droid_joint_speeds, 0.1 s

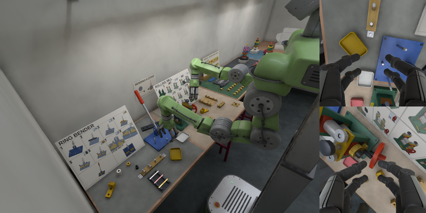R joints -2 24 70 1 62 -130 100, 584 -110 148, -16 25 -95, 64 -71 -29, 23, tips 19 -19 147, 18 20 147, -18 19 147, -18 -19 147. L joints 14 -18 79 50 124 142 -63, 480 301 110, 0 0 -100, 99 13 0, 54, tips 19 34 147, 18 -35 146, -18 -34 146, -18 34 147. Torso joints 738. Base. Camera -21 799 841, 61 -55 -58, -71 -71 -7

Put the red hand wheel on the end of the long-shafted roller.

[-0.17, 0.36, -0.40, -0.02, -0.17, -0.15, 0.91, 0.82, 0.000, 0.000, 0.000, 0.000, 0.000, 0.000, 0.000, 0.000, 0.000, 0.000, 0.000, 0.000, 0.00, 0.00, 0.00, 0.00, 0.00, 0.00, 0.00, 0.57, 0.000, 0.000, 0.000, 0.000, 0.000, 0.000, 0.000, 0.000, 0.000, 0.000, 0.000, 0.000, 0.000, 0.000, 0.000, 0.00]
